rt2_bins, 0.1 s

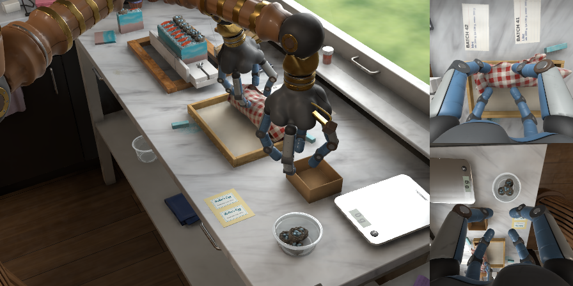R 661 -350 205, 0 0 -100, -71 70 0, 57, tips 0 -38 179, 38 0 179, 0 38 179, -38 0 179. L 789 88 87, 26 0 -96, 69 -70 19, 70, tips 0 45 179, 45 0 179, 0 -45 179, -45 0 179. Base. Camera 133 -1141 965, 32 73 -61, 90 -43 -4

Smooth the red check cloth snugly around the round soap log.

0 128 128 128 128 128 128 180 128 128 128 128 128 128 128 128 128 128 128 128 131 133 129 128 130 128 164 128 128 128 128 128 128 128 128 128 128 128 128 128 128 128
